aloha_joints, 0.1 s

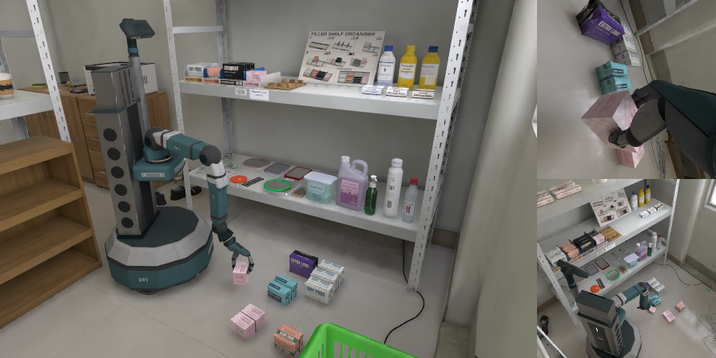R joints 30 88 95 -44 -31, 480 -250 159, -4 -34 -94, 100 -10 0, 52, tips 16 13 125, 21 80 125, 4 79 126. Torso joints 258. Base. Camera 683 -1653 1253, -4 92 -40, 100 4 -1
[0.527, 1.534, 1.651, -0.764, -0.550, 0.54, 0.016, 0.013, 0.125, 0.021, 0.080, 0.125, 0.004, 0.079, 0.126, 0.258, 0.000, 0.000, 0.000]

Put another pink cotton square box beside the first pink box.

[0.527, 1.543, 1.641, -0.764, -0.550, 0.50, 0.015, 0.016, 0.125, 0.021, 0.080, 0.125, 0.004, 0.077, 0.125, 0.282, 0.000, 0.000, 0.000]
